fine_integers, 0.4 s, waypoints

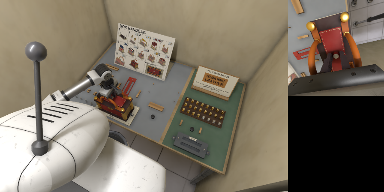R 552 244 148, 0 0 -100, -100 0 0, 25. Base. Camera 155 -202 1007, 47 27 -84, 44 -89 -4
55227,24353,14782,-22164,22244,38,2475,0,0,0

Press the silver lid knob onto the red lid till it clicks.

55196,24353,16511,-22165,22241,43,2475,16,1,-1
